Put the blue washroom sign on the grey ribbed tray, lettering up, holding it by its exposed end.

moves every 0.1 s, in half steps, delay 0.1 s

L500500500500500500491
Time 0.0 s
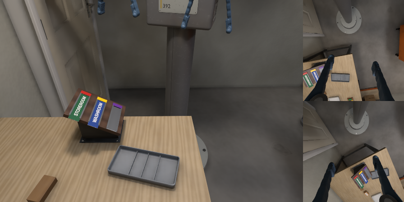C536 R471542437500600501593500464124e404492484 L543549412500600500593500464124e624501402

L493502495498498501500
L485504486497498503481
L467512471492494507500
L446518452486490512481
L424526436482486516500
L408530423477484520491
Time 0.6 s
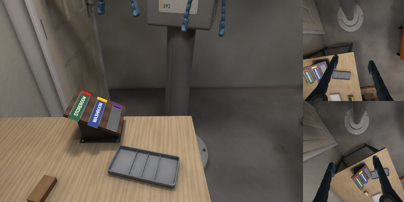C536 R471542437500600500593500464124e404492484 L539550408497600497594502467096e622501401

L399534416474482522500
L395536411473482523490
L392538411473480523500
L392538411473480523491e438544480
L393540412473480523500
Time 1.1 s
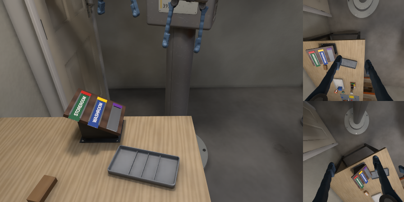C536 R471542437500600500593500464124e404492484 L517558390484596478597511479072e608508396

L393540412471482525491
L393542412471482525500
L393542415471482525490
L393544415472480526500
L393546418471480525491e424532497
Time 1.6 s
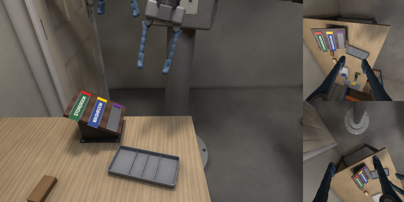C536 R471542437500600500593500464124e404492484 L496566372474587458597523489049e594517393

L394548420471480525500e419512501
L394552422473482523500e413496506
L395554427473482523500e407492511
L399560434473482523500e398494516
L409562446474484522500e401496519
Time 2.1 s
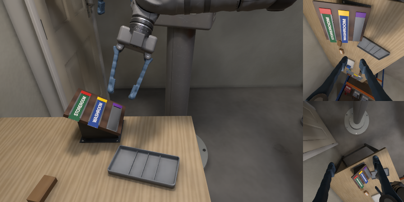C536 R471542437500600501593500464124e404492484 L475576356469574440593536497040e575518394

L425560462477486520500e409498523
L445550476482490516500e428500520
L464538489488494510500e448500516
L479524497492496507500e469500510
hold
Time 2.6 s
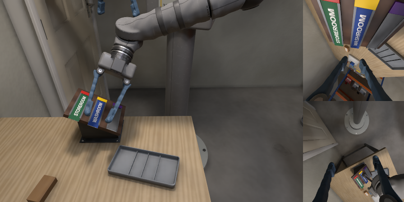C536 R471542437500600501593500464124e404492484 L463586350468562429589545499040e562518397

hold
hold
hold
L496508501
L493514501e488498505
L487524503e478496508
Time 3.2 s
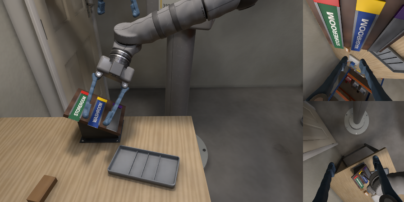C536 R471542437500600500593500464124e404492484 L461588350468561427588547499040e560518398

L485528505e474502509
L485530507e477510510
L487528509e482514507
L489520509498500501500e488512505
L492512507e493508504
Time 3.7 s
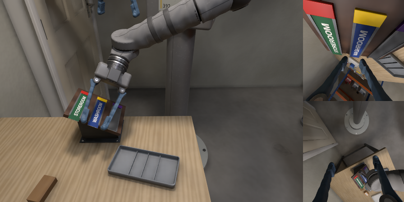C536 R471542437500600500593500464124e404492484 L458594351468561427588547500040e555520400

hold
hold
hold
L500502500500500500460
hold
hold
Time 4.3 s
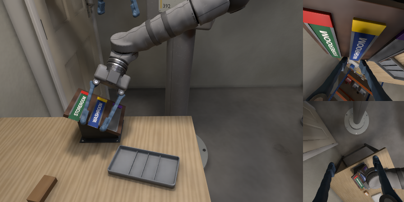C536 R471542437500600500593500464124e404492484 L458595351467560427588547499040e555520400

hold
hold
hold
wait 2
L502500496
L501500489
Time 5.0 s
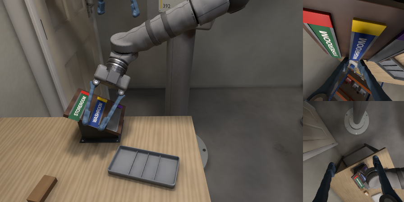C536 R471542437500600500593500464124e404492484 L458595351467560427588547499028e554520400

L500500476
L500500463
L499500453
L500500448
L500500445
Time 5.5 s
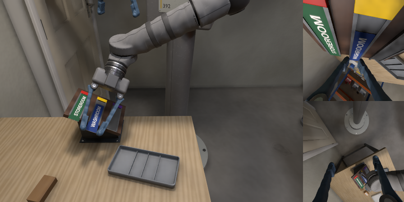C536 R471542437500600500593500464124e404492484 L458595346467560427588547499028e555521400

L499500440
L499500440
L500498442
L499498453
L500498463
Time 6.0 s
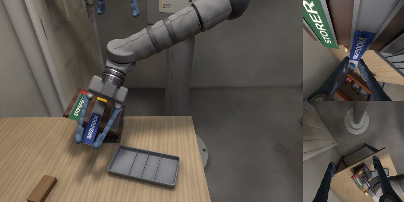C536 R471542437500600500593500464124e404492484 L458595334468560427588547500028e554525400

L499500477
L500500487
L500500494500500500500
hold
hold
L500500500
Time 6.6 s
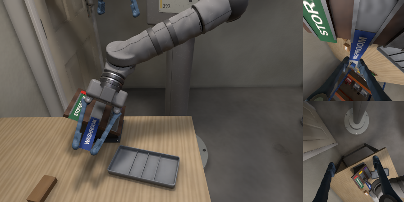C536 R471542437500600500593500464124e404492484 L458595330467560427588547499028e554526401

L500500497
L501500489
L500500476
L499500462
L501500452
L510492460499506498500
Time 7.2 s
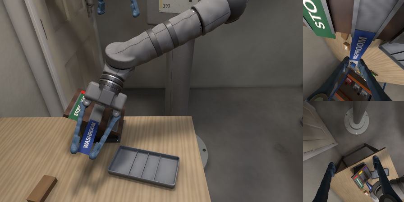C536 R471542437500600500593500464124e404492484 L457595325467560427588547499028e552528401

L522488476496514498500
L527488495493526495500
L528492508491538492500
L526498515489544491500
L524504519488548489500
